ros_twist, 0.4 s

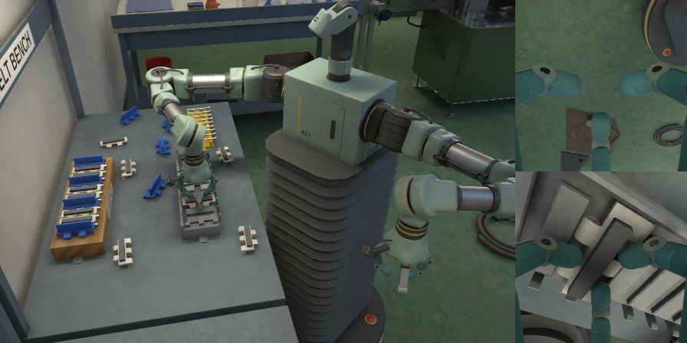R 384 -232 54, -2 -2 -100, -59 -81 2, 34, tips 0 -26 132, 21 12 132, -22 12 132. L 360 420 170, 0 0 -100, 0 -100 0, 38, tips 0 27 133, 23 -13 132, -23 -14 132. Base. Camera 1052 660 942, -59 -56 -58, -69 73 -1

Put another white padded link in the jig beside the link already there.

right_twist: {linear: {x: 0.000, y: -0.001, z: 0.012}, angular: {x: 0.00, y: 0.00, z: 0.00}}
right_gripper: {position: 0.037}
right_thumb: {thumb_x: 0.000, thumb_y: 0.000, thumb_z: 0.000}
right_index: {index_x: 0.000, index_y: 0.000, index_z: 0.000}
right_middle: {middle_x: 0.000, middle_y: 0.000, middle_z: 0.000}
left_twist: {linear: {x: 0.000, y: 0.000, z: 0.000}, angular: {x: 0.00, y: 0.00, z: 0.00}}
left_gripper: {position: 0.038}
left_thumb: {thumb_x: 0.000, thumb_y: 0.000, thumb_z: 0.000}
left_index: {index_x: 0.000, index_y: 0.000, index_z: 0.000}
left_middle: {middle_x: 0.000, middle_y: 0.000, middle_z: 0.000}
cmd_vel: {linear: {x: 0.000, y: 0.000}, angular: {z: 0.000}}
